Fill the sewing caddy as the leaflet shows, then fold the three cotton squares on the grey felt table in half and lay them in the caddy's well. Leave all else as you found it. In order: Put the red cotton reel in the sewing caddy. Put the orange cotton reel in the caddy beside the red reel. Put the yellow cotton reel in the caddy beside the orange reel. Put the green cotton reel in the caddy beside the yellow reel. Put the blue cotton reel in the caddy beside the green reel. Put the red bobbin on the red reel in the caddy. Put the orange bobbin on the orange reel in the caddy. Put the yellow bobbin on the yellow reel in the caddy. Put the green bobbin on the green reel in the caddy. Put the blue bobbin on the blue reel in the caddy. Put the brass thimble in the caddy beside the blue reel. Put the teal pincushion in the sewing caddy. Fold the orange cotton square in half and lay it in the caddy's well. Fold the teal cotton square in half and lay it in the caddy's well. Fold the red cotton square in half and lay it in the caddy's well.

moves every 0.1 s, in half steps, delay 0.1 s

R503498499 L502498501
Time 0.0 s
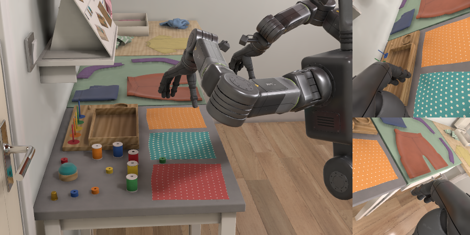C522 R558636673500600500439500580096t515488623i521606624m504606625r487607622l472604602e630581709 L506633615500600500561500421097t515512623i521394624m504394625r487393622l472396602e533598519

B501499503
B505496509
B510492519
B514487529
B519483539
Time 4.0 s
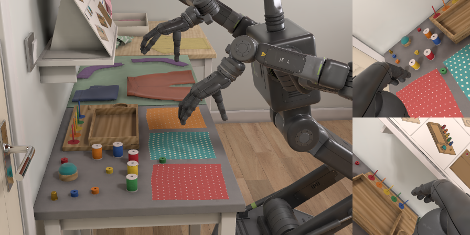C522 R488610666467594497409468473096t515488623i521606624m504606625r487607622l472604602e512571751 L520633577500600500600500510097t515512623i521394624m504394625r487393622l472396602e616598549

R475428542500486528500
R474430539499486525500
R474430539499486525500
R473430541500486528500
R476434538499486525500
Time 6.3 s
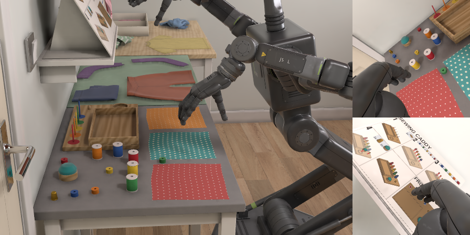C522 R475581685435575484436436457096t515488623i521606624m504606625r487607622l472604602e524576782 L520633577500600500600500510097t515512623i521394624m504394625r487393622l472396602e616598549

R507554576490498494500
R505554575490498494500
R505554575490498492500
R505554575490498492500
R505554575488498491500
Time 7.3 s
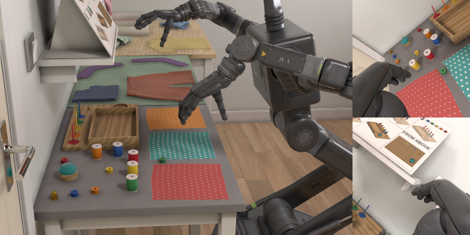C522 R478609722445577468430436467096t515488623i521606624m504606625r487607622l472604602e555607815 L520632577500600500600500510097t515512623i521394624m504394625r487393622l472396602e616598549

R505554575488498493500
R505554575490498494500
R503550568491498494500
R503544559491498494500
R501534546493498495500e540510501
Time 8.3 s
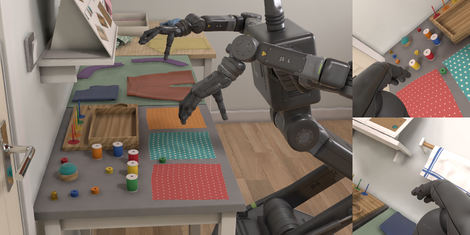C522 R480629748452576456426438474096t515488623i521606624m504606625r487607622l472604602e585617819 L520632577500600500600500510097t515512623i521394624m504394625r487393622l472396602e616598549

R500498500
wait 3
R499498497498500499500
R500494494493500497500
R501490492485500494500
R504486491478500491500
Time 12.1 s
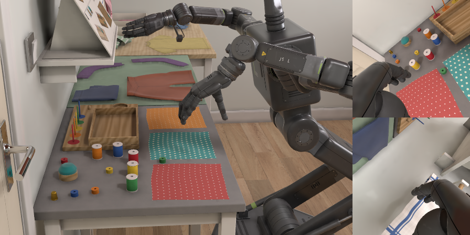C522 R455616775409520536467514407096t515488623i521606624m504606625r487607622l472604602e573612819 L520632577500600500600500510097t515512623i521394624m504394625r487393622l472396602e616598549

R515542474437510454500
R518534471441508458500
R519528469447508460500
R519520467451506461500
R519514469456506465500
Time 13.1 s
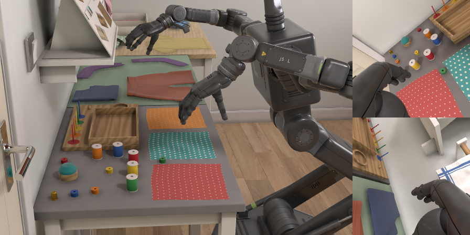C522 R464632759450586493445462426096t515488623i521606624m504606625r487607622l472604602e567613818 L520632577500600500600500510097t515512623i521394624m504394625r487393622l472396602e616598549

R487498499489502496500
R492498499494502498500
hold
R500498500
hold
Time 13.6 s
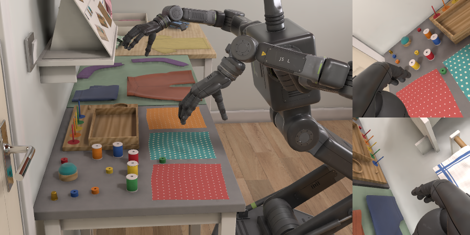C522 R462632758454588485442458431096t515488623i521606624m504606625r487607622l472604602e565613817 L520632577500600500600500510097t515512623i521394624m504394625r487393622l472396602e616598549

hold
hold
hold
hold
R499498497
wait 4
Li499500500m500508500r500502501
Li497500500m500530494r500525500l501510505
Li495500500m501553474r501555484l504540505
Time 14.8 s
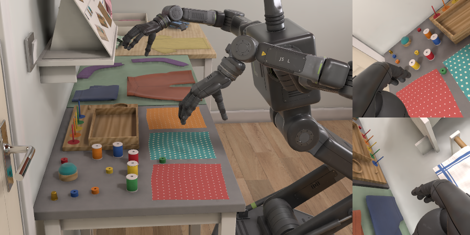C522 R462632758454588485442458431096t515488623i521606624m504606625r487607622l472604602e565614817 L520632577500600500600500510097t515512623i521394624m504396625r487394622l472396602e616598549

Li495500500m502550454r502558458l507562483
Lm502528458r502536446l506550456
Lm501508476r501511464l503522457
Lr501501486l500501478
Lr500500497l501500494
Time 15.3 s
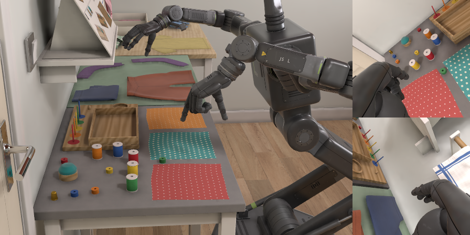C522 R462632758454588485442458431096t515488623i521606624m504606625r487607622l472604602e565614817 L520632577500600500600500510072t515512623i515395624m506456576r490460570l479462569e616598549

Lr500500498l501500498
hold
Ll500500498
Ll500500498
hold
Ll500500499
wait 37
R495500496498498499500 L493502502495506502500t500499500i500501500
R489502489496494499500 L483508506490512505500t500497501i500503501
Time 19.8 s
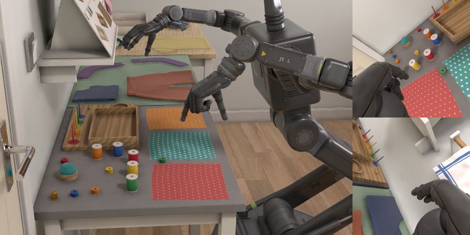C522 R462632758454588485442458431096t515488623i521606624m504606625r487607622l472604602e565614817 L520632577500600500600500509072t515512623i515395624m506456575r490460566l479461560e616598549

R483506483496492499500 L473514509484518509500
R480508479494490498500 L466518510479522511500t500496501i500504501
R478508479493490497500 L463518511477524510500
R476508478493488497500 L465518512477526510500t500497501i500504501
R476508478494488498500e464520488 L465518512477526510500t500497501i500505501l500500499
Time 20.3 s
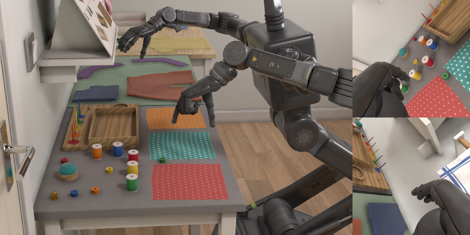C522 R458634753457588477446455429096t515488623i521606624m504606625r487607622l472604602e559616816 L512637579491598484599507491065t515507624i515400625m506456575r490460566l479461560e609601547

R478508479494490498500 L466520510476524512500t500491502i500510502m500500498r500500498l500499498
R478506479493490497500 L465520512478524513500t500497500i500502500m500501500r501500500l501500500
R478504479492490499500 L466520510476526512500i500501499r500500501
R479506477492488499500 L466520510477526510500t500502499m500500501
R479508477493488497500 L466520510477526510500t500499499i500502499
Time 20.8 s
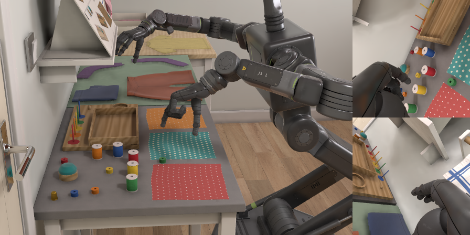C522 R451636747462587468453452426096t515488623i521606624m504606625r487607622l472604602e549620813 L502642581476591467593512466056t515502625i515406626m506457574r490460566l479461560e602607545

R478508479494490498500 L466520510479524511500t500498499i500502500
R478508479494490498500 L466520510478524513500t500497499i500504500
R480506479493490497500 L466520510476526512500t500495500
R479506477493488497500 L466520510477526510500t500492501i500508501m500500499r500500499l500500499
R478506479494490498500 L467520508477524510500t500480500i501520499m500500497r500500497l500500498
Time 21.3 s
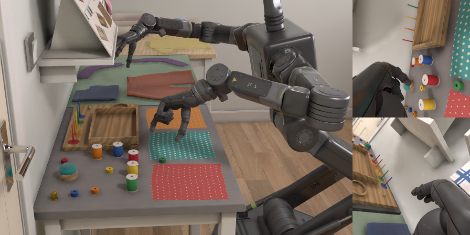C522 R446639741468585459459448425096t515488623i521606624m504606625r487607622l472604602e540624808 L492647584459580457582511443050t515498624i515411625m506456574r490460566l479461560e595613544

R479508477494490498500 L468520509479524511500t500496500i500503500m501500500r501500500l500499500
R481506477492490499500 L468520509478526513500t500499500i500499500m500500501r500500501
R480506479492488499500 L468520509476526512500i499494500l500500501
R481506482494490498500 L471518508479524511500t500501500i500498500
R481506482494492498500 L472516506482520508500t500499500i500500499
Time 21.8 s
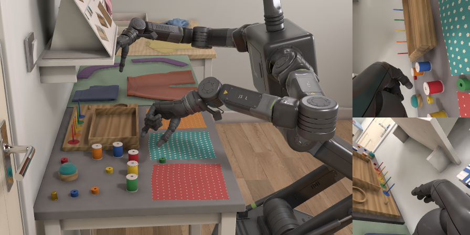C522 R440641735474583451465444424096t515488623i521606624m504606625r487607622l472604602e531629801 L482652586442566453566505425038t515490625i515418626m506456574r490460566l479461560e589619544

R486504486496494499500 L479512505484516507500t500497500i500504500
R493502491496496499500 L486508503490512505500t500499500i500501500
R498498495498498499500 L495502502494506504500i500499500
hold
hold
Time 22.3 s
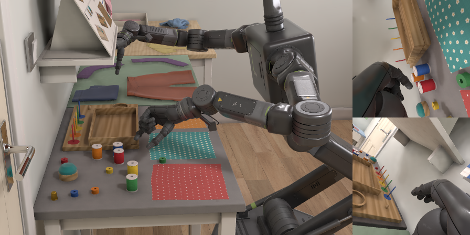C522 R437642732478582447468443425096t515488623i521606624m504606625r487607622l472604602e526631796 L478655587433558454557500418036t515488625i515418625m506456574r490460566l478461560e586623544

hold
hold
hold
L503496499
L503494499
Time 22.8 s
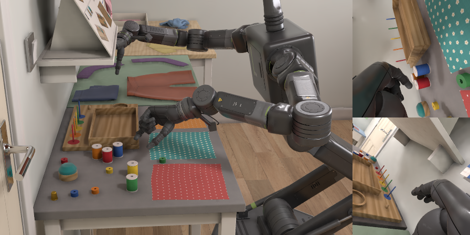C522 R437642732478582447468443425096t515488623i521606624m504606625r487607622l472604602e526631796 L478655587434559454557500418037t515489625i515418625m506456574r490460566l478461560e586623544

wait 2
L502498501
hold
L495500502500502500500t500499499i500502500
L481502505501506498500t500494499i500507500m500500499r500500499l500500499
L463504507501510498500t500497500i500503500m500500501r500500501l501500500
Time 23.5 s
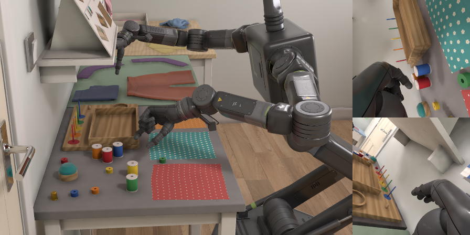C522 R437642732477582447468443425096t515488623i521606624m504606625r487607622l472604602e526631796 L477655587433559454557500418035t515488624i515419625m506456574r490460566l478461560e586623544

L447508509501514498500t500492500i500508500m500500499r500500499l501500499
L440510511500514500500t500499500i500501500m500500501r500500501l501500500
L437510512502516501500t500496500i500504500m500500499r500500499
L438508510502516501500t500492499i501509499m500500497r500499498l500500498e447518516
L438506510500516500500t500499500i500502500m500500501r500500501l499500500
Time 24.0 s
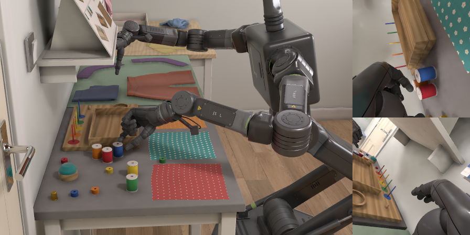C522 R437642732478582447468443425096t515488623i521606624m504606625r487607622l472604602e526631796 L462658590429560463546500411025t515481624i515426625m506456574r490460565l479461559e575631547

L447506509500514500500i500498500m500500502r500500501l500500501
L462506509500510500500m500500502
L479502505500506500500
L493498502
hold
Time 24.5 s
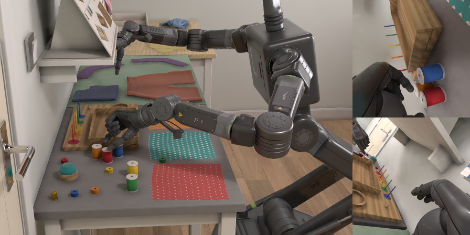C522 R437642732478582447468443425096t515488623i521606624m504606625r487607622l472604602e526630796 L451659592426560470537500407025t515481624i516426625m506457574r490460566l479461560e564634551

hold
hold
L500506500
L501514498
L503522499
L503524499
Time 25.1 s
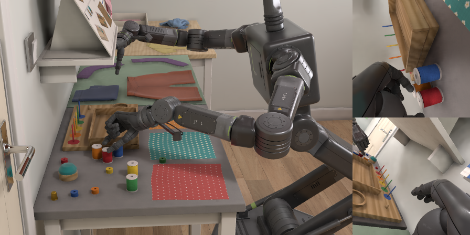C522 R437642732478582447468443425096t515488623i521606624m504606625r487607622l472604602e526630796 L451662592426560470537500407025t515481624i516426625m506457574r490460566l479461560e564635551

L500522500
L500514500t500497500i500502500
L501504503i500501500
Lt500493499i500505499m500500498r500500499l500500499
L501498503t500490498i500509498m500500497r500500497l500500497
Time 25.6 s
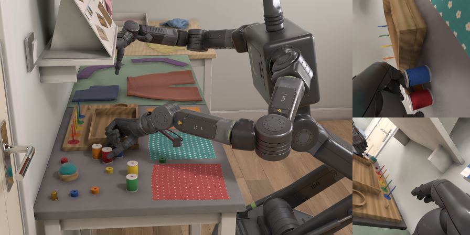C522 R437642732477582447468443425096t515488623i521606624m504606625r487607622l472604602e526630796 L451666592426560470537500407022t515478624i516427625m506457574r490460566l479461560e565636552

Lt501489498i501510498m500500497l501500497
Lt500494499i500506499m500500497r500500497l501499497
Lt501493499i501507499m500500497r500500497l501499497
Lm500500497r500500497
Lt501491498i501508499m500500497r500500497l500500498
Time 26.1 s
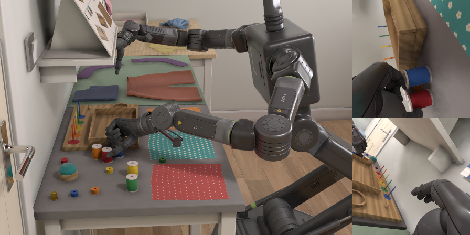C522 R437642732477582447468443425096t515488623i521606624m504606625r487607622l472604602e526630796 L451666592426560470537500407014t515473624i516432624m506457569r490460561l479460555e564636552

Lm500500497r500500497l500500498
Lt501490498i501509498m500500497l500500498
L502498501m500500497r500499498l500499498
L502494501
L502476501m500499498
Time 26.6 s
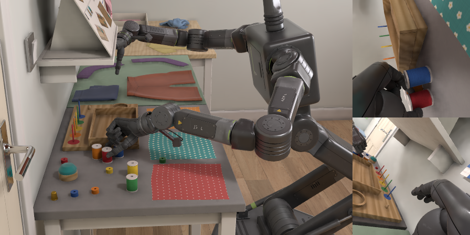C522 R437642732477582447468443425096t515488623i521606624m504606625r487607622l472604602e526630796 L451666592426560470537500407013t515472624i516433625m506457564r490459558l479459552e564636552

L499454502i501509498r499499499l500499499
L490430509
L479422520
L465434534500504500500m500499500r500498499
L455456543500508500500
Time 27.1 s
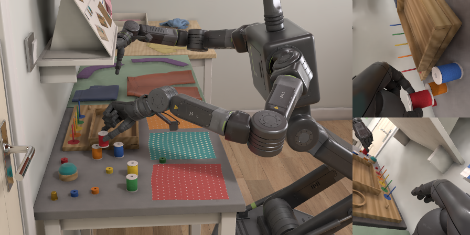C522 R437642732477582447468443425096t515488623i521606624m504606625r487607622l472604602e526630796 L447652595426560470537500407014t515472624i516433625m506456563r490458556l478458551e560634552

L447474552500510500500
L442480559499510502500
L442484565499510502500
L445488564500508500500
L453492555500508500500
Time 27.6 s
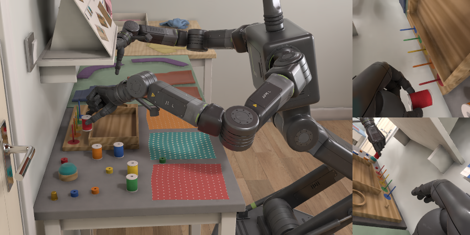C522 R437642732478582447468443425096t515488623i521606624m504606625r487607622l472604602e526630796 L433646610423560477529500404014t515472624i516433625m506455563r490457556l478458551e543634563

L465496540
L483496521
L495496507
hold
hold
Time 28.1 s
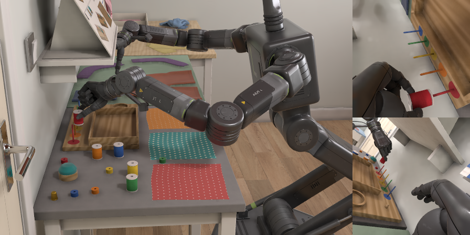C522 R437642732477582447468443425096t515488623i521606624m504606625r487607622l472604602e526630796 L426646617423560479526500403014t515472624i516433625m506455563r490457556l478458551e535634570

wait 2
L497498501
L490498503
L481498503502502501500
L478498506
L483498506
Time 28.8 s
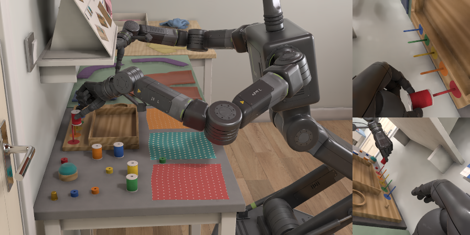C522 R437642732477582447468443425096t515488623i521606624m504606625r487607622l472604602e526630796 L424646617423560480526500403014t515472624i516433625m506455563r490457556l478458551e533634572

L488496504
hold
hold
hold
hold
L503500497
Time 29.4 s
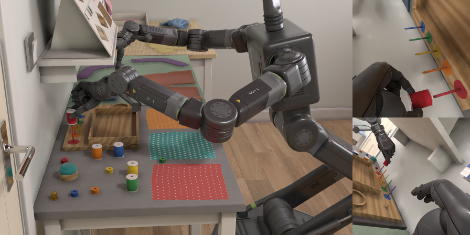C522 R437642732477582447468443425096t515488623i521606624m504606625r487607622l472604602e526630796 L421646618423560480525501403014t515472624i516433625m506455563r490457556l478458551e531634574

L502504494
L501508496
L503510499
L503514499
L503518499e503502499
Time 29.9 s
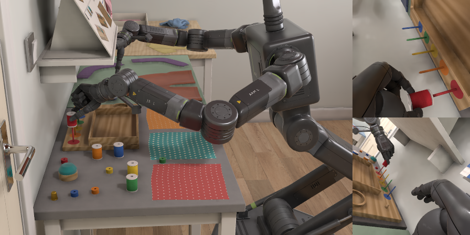C522 R437642732478582447468443425096t515488623i521606624m504606625r487607622l472604602e526630796 L421648618423560480525501403014t515472624i516433625m506455563r490457556l478458551e531635574

L503516499
L503508499
L503504499
hold
hold
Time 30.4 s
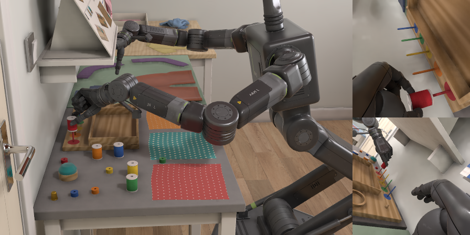C522 R437642732477582447468443425096t515488623i521606624m504606625r487607622l472604602e526630796 L421651618423560480525501403014t515472624i516433625m506455563r490457556l478458551e532635574

hold
L502502501
L502510501
L503518499
L503520499
L503522499
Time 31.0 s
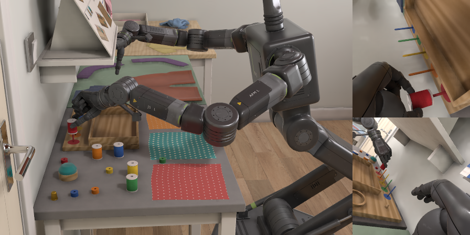C522 R437642732478582447468443425096t515488623i521606624m504606625r487607622l472604602e526630796 L421654618423560480525501403014t515472624i516433625m506455563r490457556l478458551e532636574

L502524501
L503524499
L503522499
L503516499
L502510501
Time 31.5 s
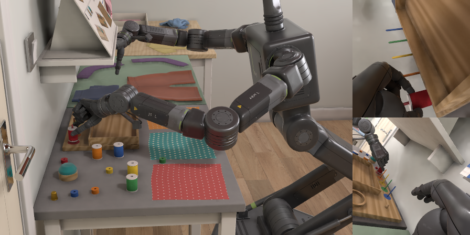C522 R437642732478582447468443425096t515488623i521606624m504606625r487607622l472604602e526630796 L421661618423560480525501403014t515472624i516433625m506455563r490457556l478458551e533639574

L503504499
hold
L503498499
hold
hold
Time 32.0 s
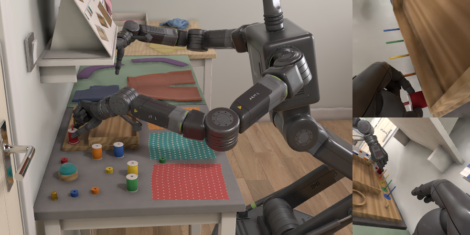C522 R437642732477582447468443425096t515488623i521606624m504606625r487607622l472604602e526630796 L421662618423560480525501403014t515472624i516433625m506455563r490457556l478458551e533640574

Lt500495499i500505499
Lt501500500i500501500
Lt500501500i500499500
Lt500501500i500498500
Lt500502500i500498500
Lt500503500i500497500
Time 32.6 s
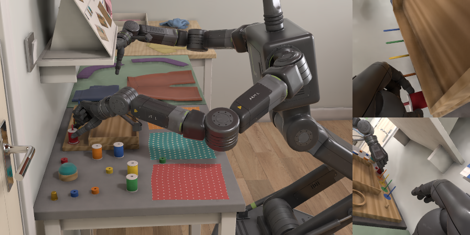C522 R437642732477582447468443425096t515488623i521606624m504606625r487607622l472604602e526630796 L421662618423560480525501403017t515474624i515430625m506455563r490457556l478458551e533640574

Li500498500m500500501
Lt500503500m500501505r500501502l500501501
Lt500503500i500499500m500500506r500502506l500502505
Lm500500506r500502504l500501504
Lm500500505r500501506l501501506
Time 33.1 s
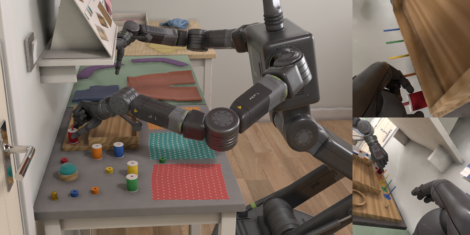C522 R437642732478582447468443425096t515488623i521606624m504606625r487607622l472604602e526630796 L421662618423560480525501403023t515479624i515428625m506455568r490459560l478460554e533640574

Lm500501505r500501505
Ll501501504
Lr500500502
Lr500500501
L504494500t500501500i500499500
L517482505
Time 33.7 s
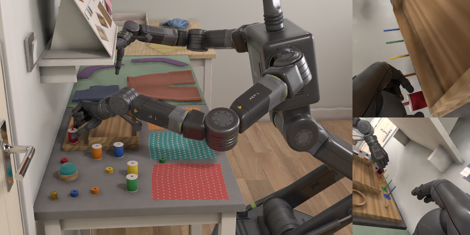C522 R437642732478582447468443425096t515488623i521606624m504606625r487607622l472604602e526630796 L421662618423560480525501403023t515479624i515427625m506456574r490460566l479461560e533640574

L533466509t500502500i500498500
L547462506500506500500
L552468493498514499500
L554482461498522499500
L552490434500528500500
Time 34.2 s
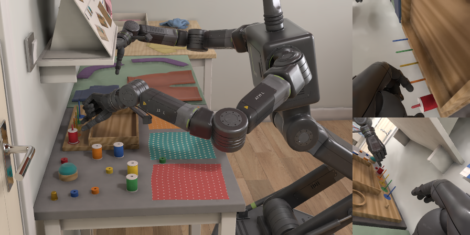C522 R437642732477582447468443425096t515488623i521606624m504606625r487607622l472604602e526630796 L430655618422560484519500402026t515481624i515425625m506456574r490460566l479461560e538638569

L547496418501532498500
L541496417500534500500
L533506433500532500500
L525514452500528500500
L517520468500522500500
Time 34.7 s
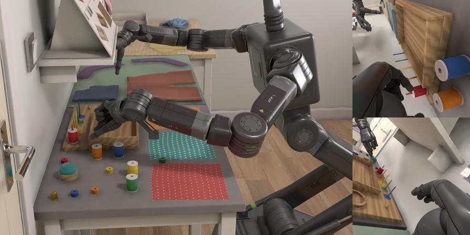C522 R437642732477582447468443425096t515488623i521606624m504606625r487607622l472604602e526630796 L441655600420560506492499400026t515481624i515425625m506456574r490460566l479461560e549638560

L511518478500516500500
L506512490
hold
L503498499500500500500
L502496501
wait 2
